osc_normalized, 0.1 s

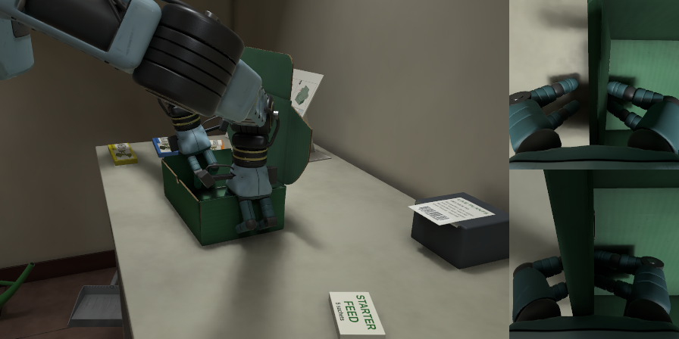R 444 -105 4, -5 -1 -100, -8 100 -1, 3, tips 19 -14 108, 19 5 108, -19 5 107, -19 -14 108. L 426 134 20, 21 -1 -98, 8 -100 3, 32, tips 19 21 108, 19 -28 116, -19 -27 116, -19 26 115. Base. Camera 193 -816 391, 33 88 -33, 94 -35 1

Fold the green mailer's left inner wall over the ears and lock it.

[0.000, -0.002, 0.000, 0.000, 0.000, 0.000, 1.00, 0.000, 0.000, 0.000, 0.000, 0.000, 0.000, 0.000, 0.000, 0.000, 0.000, 0.000, 0.000, 0.000, 0.000, 0.000, 0.000, 0.000, 0.000, 0.56, 0.000, 0.000, 0.000, 0.000, 0.007, -0.004, 0.000, 0.007, -0.004, 0.000, -0.007, -0.004, 0.000, 0.000, 0.000]
